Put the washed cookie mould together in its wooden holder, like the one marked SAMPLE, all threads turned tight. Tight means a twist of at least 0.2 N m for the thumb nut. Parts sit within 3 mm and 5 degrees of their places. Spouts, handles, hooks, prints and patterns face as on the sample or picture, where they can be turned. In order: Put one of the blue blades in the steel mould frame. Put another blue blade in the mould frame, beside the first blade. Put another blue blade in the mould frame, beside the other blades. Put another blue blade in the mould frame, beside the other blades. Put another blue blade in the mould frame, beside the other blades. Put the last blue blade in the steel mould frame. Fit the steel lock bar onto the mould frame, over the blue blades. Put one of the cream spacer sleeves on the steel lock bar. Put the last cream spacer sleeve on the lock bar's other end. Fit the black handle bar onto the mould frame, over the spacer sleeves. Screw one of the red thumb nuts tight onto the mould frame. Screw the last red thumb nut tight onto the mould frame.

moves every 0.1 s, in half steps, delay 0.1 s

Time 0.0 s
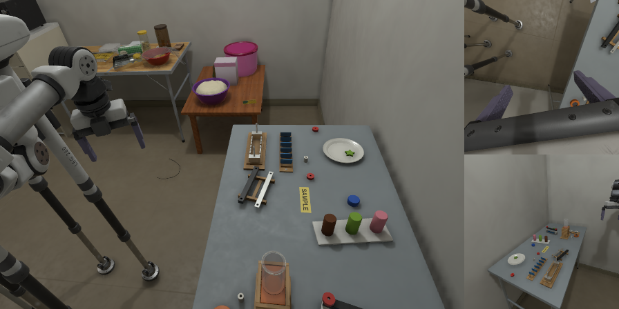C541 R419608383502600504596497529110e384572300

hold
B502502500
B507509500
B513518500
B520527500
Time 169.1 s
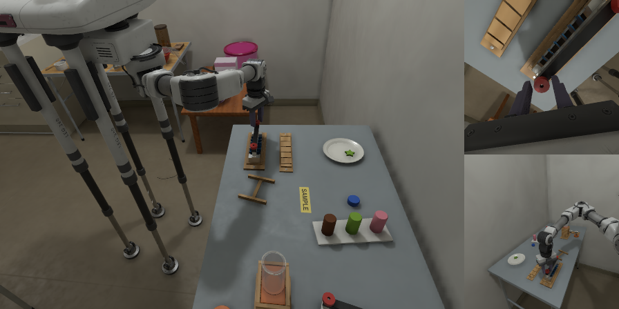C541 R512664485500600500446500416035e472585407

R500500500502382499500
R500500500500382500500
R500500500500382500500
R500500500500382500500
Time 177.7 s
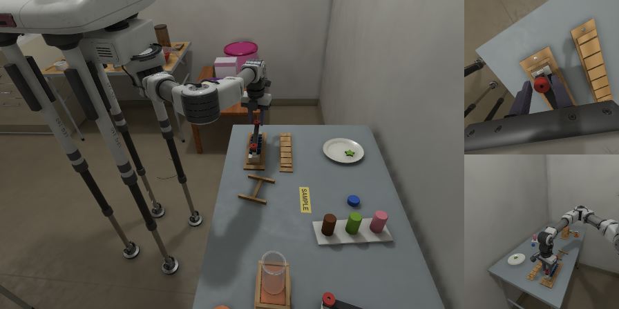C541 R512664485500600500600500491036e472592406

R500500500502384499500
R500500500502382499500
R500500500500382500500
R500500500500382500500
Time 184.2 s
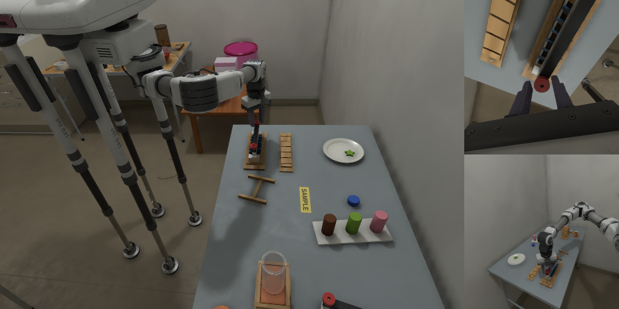C541 R512665485500600500433500425035e472585407

R500500500500390500500
R500500500500390500500e499518494
R500500500501390502500
R500500500501390502500
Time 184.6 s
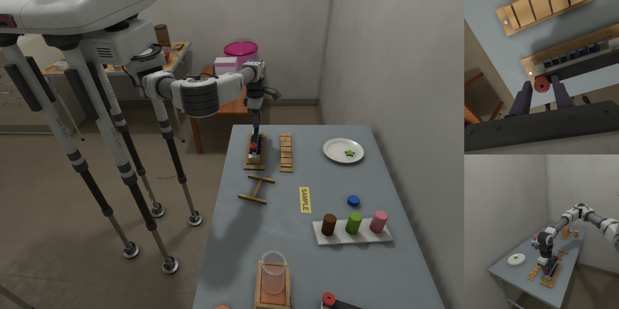C541 R512665485500600500503500400035e472588406

R500500500500390500500
R500500500502388499500
R500500500500388500500
R500500500500390500500
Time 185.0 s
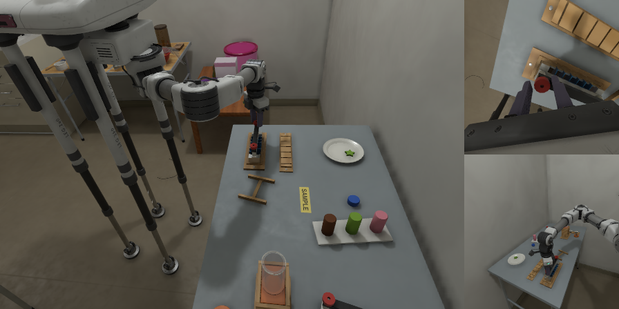C541 R512665485500600500565500424035e472590406

R500500500500390500500
R500500500501390502500
R500500500501388502500
R500500500500388500500e501518497
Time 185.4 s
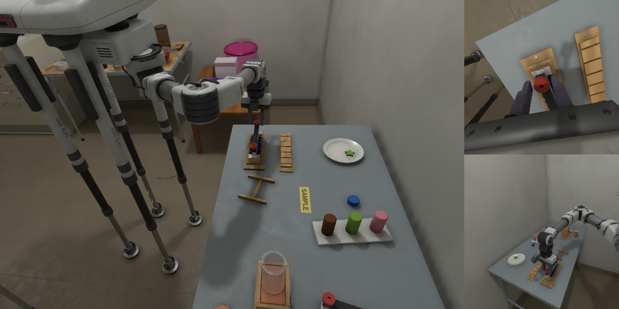C541 R512665485500600500600500501035e472592406

R500500500502390499500
R500500500503390501500
R500500500500390500500
R500500500500388500500
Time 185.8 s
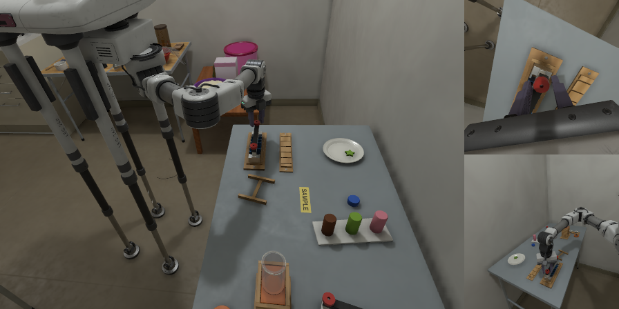C541 R512665485500600500572500570035e472594405

R500500500500392500500
R500500500500404500500
R500500500500422500500
R500500500500454500500
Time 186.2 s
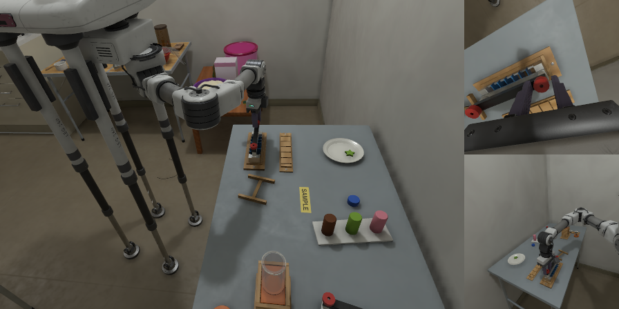C541 R512665485500600500523500597035e472595405

R500500500500482500500
hold
hold
R500500500500502500465
hold
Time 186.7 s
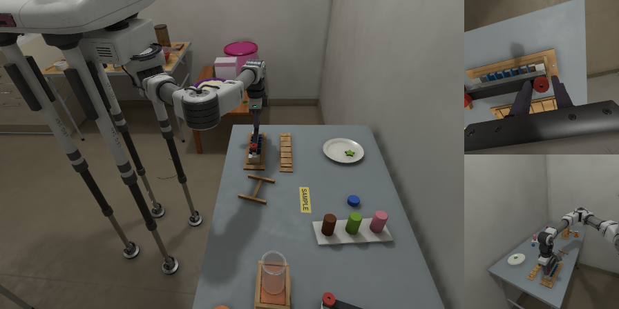C541 R512665485500600500515500599035e472595405

R500500500500502500500
R500500500500508500500
R500500500500526500500
R500500500500548500500
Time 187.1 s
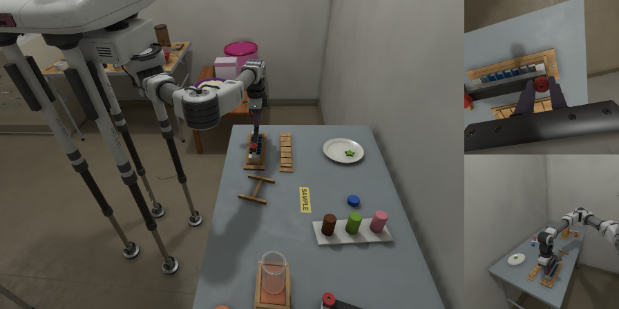C541 R512665485500600500522500597024e472595405

R500500500500578500500
R500500500500604500500
R500502500500616500500e501500502
R500502500500618500500
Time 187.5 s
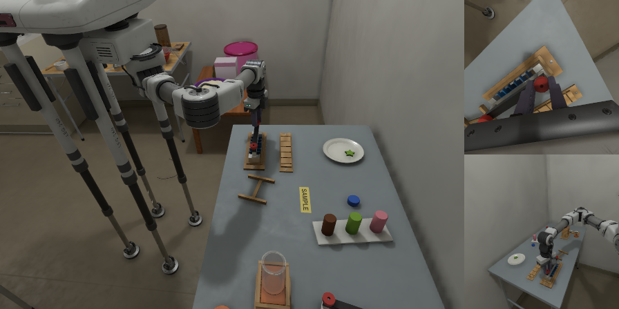C541 R512665485501600500577499564024e472594405

R500502500500618500500
R500500500498618501500
R500500500498618501500
R500502500498618501500
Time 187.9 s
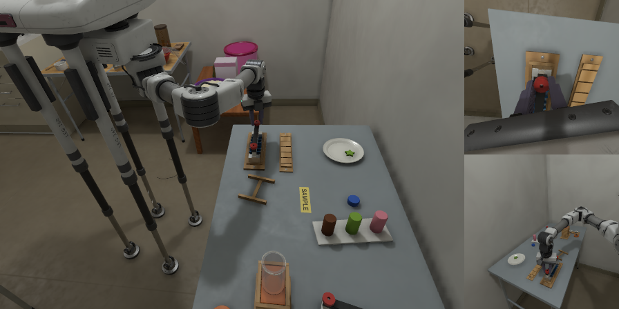C541 R512665485500600500599500488024e472592405

R500502500500618500500
R500502500500618500500
R500502500498618501500
R500502500498618501500
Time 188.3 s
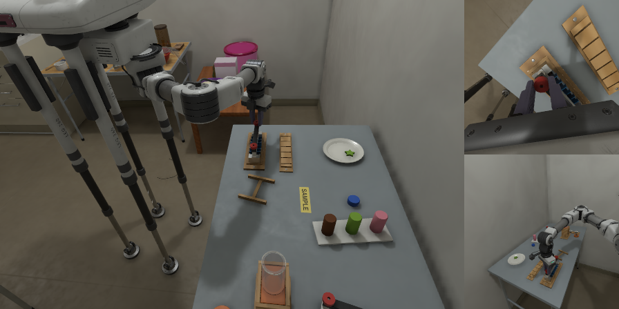C541 R512665485500600500567500426024e472590406

R500502500498620501500e500492500
R500502500498620501500
R500502500498618501500
R500502500498616501500
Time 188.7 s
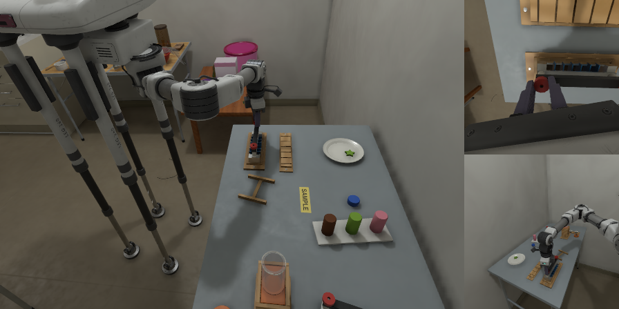C541 R512665485500600501481501402024e472588406

R500502500498606501500
R500502500498594501500
R500502500498580501500e504498503
R500502500498568501500
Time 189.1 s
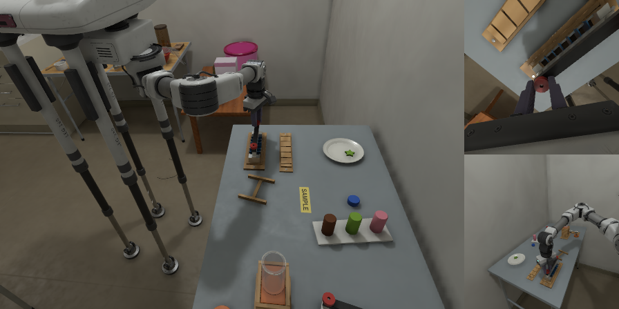C541 R512665485500600501429501430024e472586407

R500502500498556501500
R500502500498548501500
R500502500498540501500
R500502500498532501500
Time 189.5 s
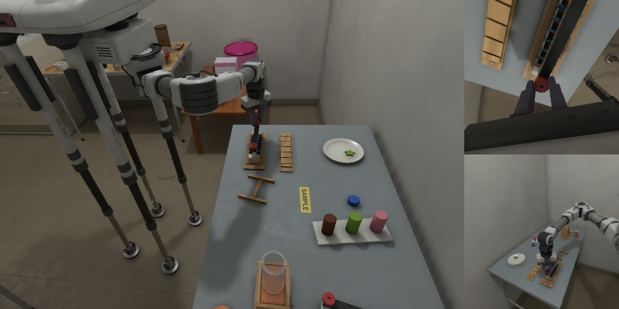C541 R512665485501600500407501463024e472585407

R500502500498520501500
hold
R500502500501506502500
R500502500501506502500
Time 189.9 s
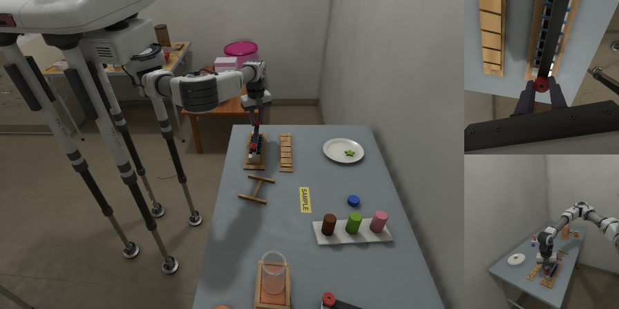C541 R512665485501600500404501470024e472585407

R500502500500508500500
hold
hold
R500502500501504502500
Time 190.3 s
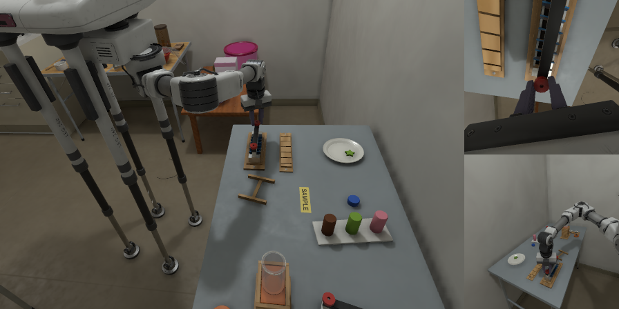C541 R512665485501600500404501473024e472585407

hold
R500502500500504500500
hold
R500502500498504501500
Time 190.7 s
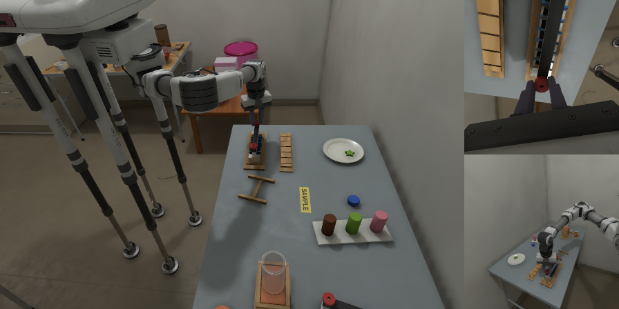C541 R512665485500600500403501474024e472585407

hold
hold
R500502500501502502514
hold
hold
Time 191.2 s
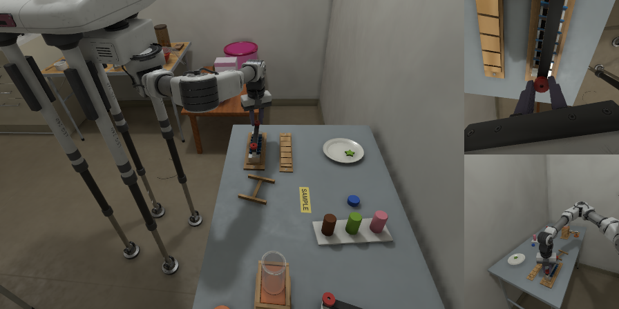C541 R512665485500600500403500475024e472584407

hold
R500500500
hold
hold
hold
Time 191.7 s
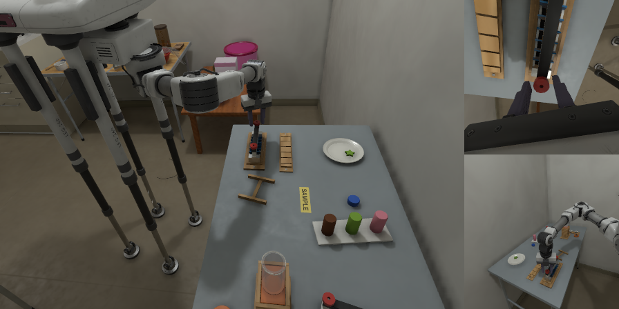C541 R512665485500600500403500476038e472585407

R500492500
R500482500
R500464500
R500448500
R502428499
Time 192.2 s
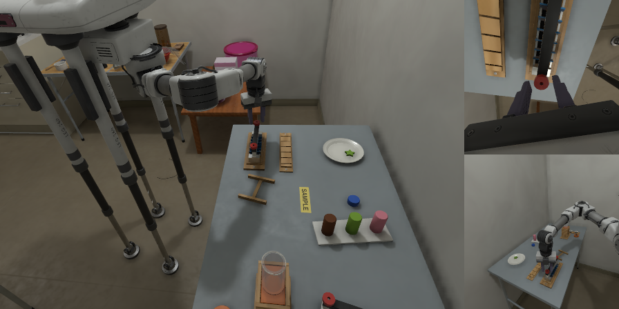C541 R512658485500600500403500476038e471581407

R501414497
R502402499
R500398500e486482498
R500396500499500498500e492498497
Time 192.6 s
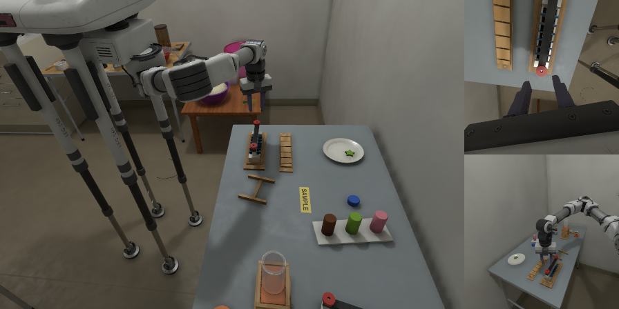C541 R512639485500600500403500476038e467574407

R495398498501500497540e487490497
R479402497501500488540e465468493
R462408496501500479540e445464485
R451418496501500475540e436470479
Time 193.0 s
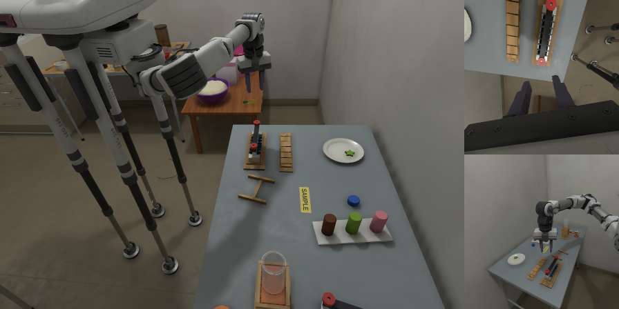C541 R509622485505600501403505476047e460570405

R448424495503502474536e436480479
R453438496502500477500e444486481
R462450496502500481500
R477466498501500488500
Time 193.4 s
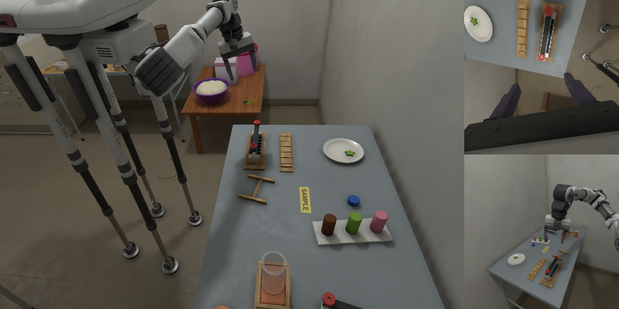C541 R499607484523597502406523476084e448566402

R486480498501500493500
R493492499
hold
hold
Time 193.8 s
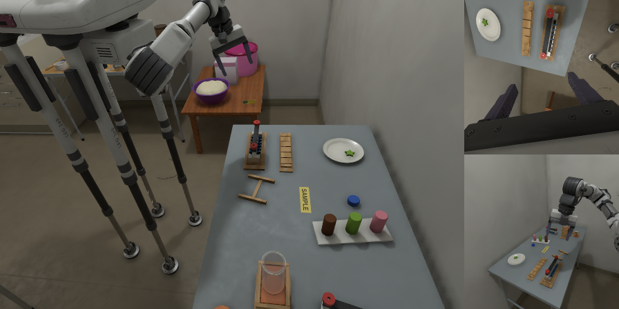C541 R496603484527596502407527476090e446566401

hold
hold
hold
hold
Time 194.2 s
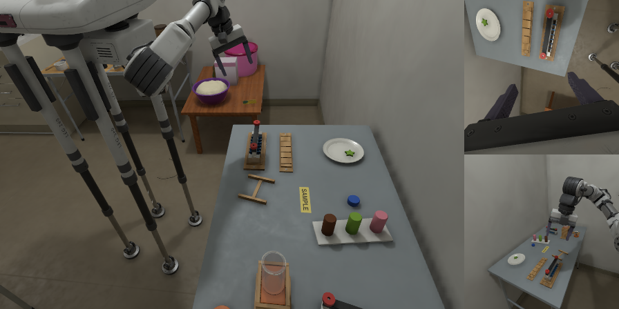C541 R496603484527596502407527476090e446566401

hold
hold
hold
hold
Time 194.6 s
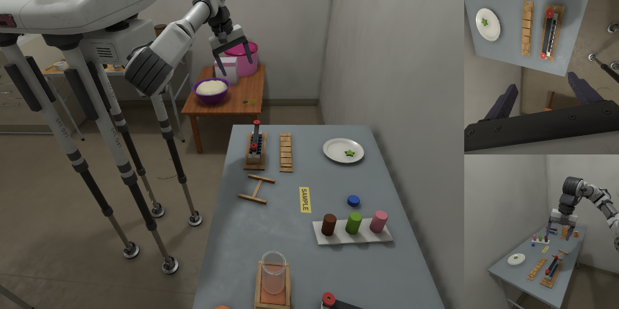C541 R496603484527596502407527476090e446566401

done
